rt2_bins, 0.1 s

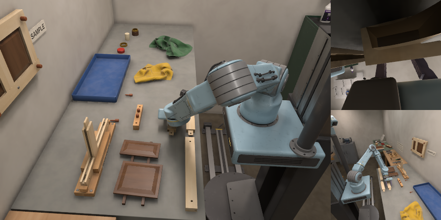R 390 -7 21, -3 -73 -68, 100 -3 0, 46. Base. Camera 408 843 745, 3 -77 -63, -100 -6 2

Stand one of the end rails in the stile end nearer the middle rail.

0 128 128 128 128 128 128 93 128 128 128
